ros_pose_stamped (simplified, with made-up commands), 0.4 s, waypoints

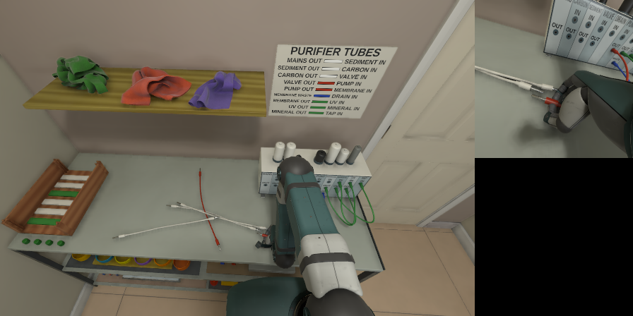R 421 58 796, 18 37 -91, 91 -41 1, 2, tips 18 34 105, 18 58 107, 6 43 72. Base. Head 2 48. Camera 18 176 1794, 67 2 -74, 4 -100 0
pose: {position: {x: 0.4207, y: 0.0581, z: 0.7958}, orientation: {x: -0.819, y: -0.534, z: -0.179, w: 0.108}}
gripper: {position: 0.0018}
thumb: {thumb_x: 0.0177, thumb_y: 0.0338, thumb_z: 0.1053}
index: {index_x: 0.0185, index_y: 0.0577, index_z: 0.1068}
middle: {middle_x: 0.0064, middle_y: 0.0435, middle_z: 0.0719}
base: {forward: 0.0000, left: 0.0000, turn_left: 0.000}
head: {pan: 0.036, tilt: 0.839}

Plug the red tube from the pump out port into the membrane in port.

pose: {position: {x: 0.4208, y: 0.0583, z: 0.7934}, orientation: {x: -0.818, y: -0.536, z: -0.178, w: 0.108}}
gripper: {position: 0.0000}
thumb: {thumb_x: 0.0207, thumb_y: 0.0558, thumb_z: 0.0923}
index: {index_x: 0.0235, index_y: 0.0387, index_z: 0.0938}
middle: {middle_x: 0.0064, middle_y: 0.0437, middle_z: 0.0667}
head: {pan: 0.032, tilt: 0.837}
